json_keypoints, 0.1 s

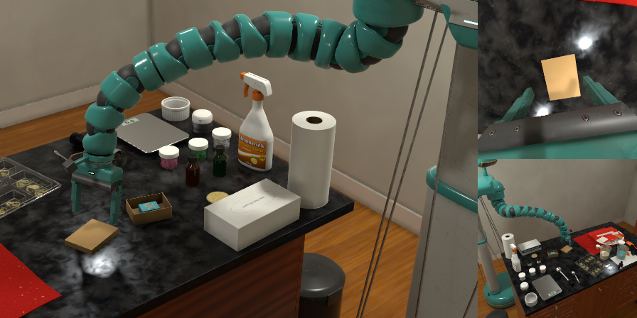R 656 -540 74, 20 9 -98, 39 -92 -1, 96. Camera 1401 815 1073, -58 -66 -49, -76 65 3
{"arm": {"points": [632.7, -550.6, 190.8, 633.6, -486.0, 74.1, 679.2, -593.0, 73.2]}}

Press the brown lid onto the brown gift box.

{"arm": {"points": [633.9, -548.8, 181.4, 636.7, -485.2, 64.3, 678.6, -593.8, 64.1]}}
